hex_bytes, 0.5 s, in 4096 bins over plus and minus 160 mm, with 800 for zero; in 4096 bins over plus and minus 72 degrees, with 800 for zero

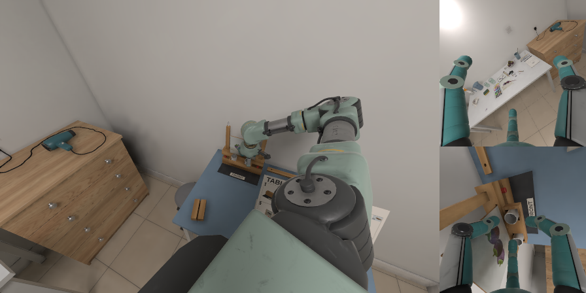R 149 615 580, 9 94 32, -91 21 -35, 52, tips 0 -35 147, 29 17 147, -29 17 147. L -539 124 -396, -76 30 57, 61 4 79, 142, tips 0 82 147, 71 -41 147, -71 -41 147. Base. Head -48 43. Camera 794, 0 68 73, 100 0 0

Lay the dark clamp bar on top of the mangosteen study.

86B93B7757AA9696AF4368007318028B08667FD74A866802800800800800800800000800800800800800800800800800800800800800800
